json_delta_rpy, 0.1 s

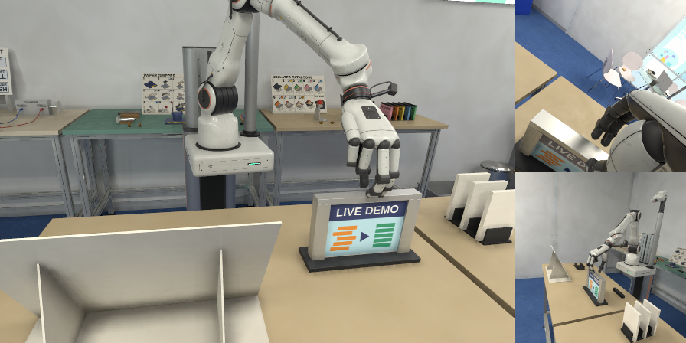R 659 252 199, 1 -1 -100, 99 -10 1, 32, tips 21 40 177, 33 94 178, 8 94 178, -15 61 79, -31 59 72. Base. Camera 1264 -207 502, -89 27 -36, 28 96 3

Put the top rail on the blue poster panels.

{"arm": {"position": {"x": -7.0, "y": -3.9, "z": 14.9}, "grip": 0.40, "thumb": {"thumb_x": 0.0, "thumb_y": -5.3, "thumb_z": -0.1}, "index": {"index_x": -0.1, "index_y": 5.8, "index_z": 0.1}, "middle": {"middle_x": 0.8, "middle_y": 5.8, "middle_z": 0.1}, "ring": {"ring_x": 1.0, "ring_y": -3.0, "ring_z": 4.0}, "little": {"little_x": 1.0, "little_y": -3.0, "little_z": 4.0}}}
